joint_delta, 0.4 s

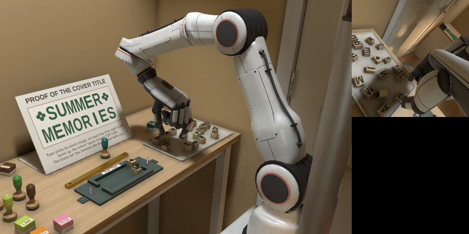R joints 4 23 89 -62 128 107, 512 -109 73, -3 0 -100, -91 -41 2, 29, tips 21 31 177, 22 101 178, 9 62 106, -14 57 94, -30 55 85. Torso joints 372. Base. Camera -209 731 571, 60 -71 -37, -75 -66 5

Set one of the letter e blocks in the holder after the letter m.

R562448576456270369499t500500500i500500500m500500500r500500500l500500500 B500500500
